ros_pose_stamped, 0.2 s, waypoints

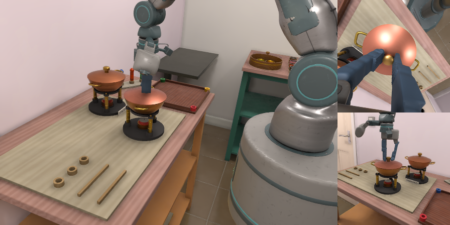R 529 15 184, 1 0 -100, -63 77 -1, 25. Camera 11 726 550, 45 -77 -46, -84 -54 8
pose: {position: {x: 0.5294, y: 0.0154, z: 0.1840}, orientation: {x: -0.337, y: 0.942, z: -0.003, w: 0.003}}
gripper: {position: 0.0247}

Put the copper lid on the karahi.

pose: {position: {x: 0.5295, y: 0.0151, z: 0.1829}, orientation: {x: -0.337, y: 0.942, z: -0.004, w: 0.003}}
gripper: {position: 0.0649}
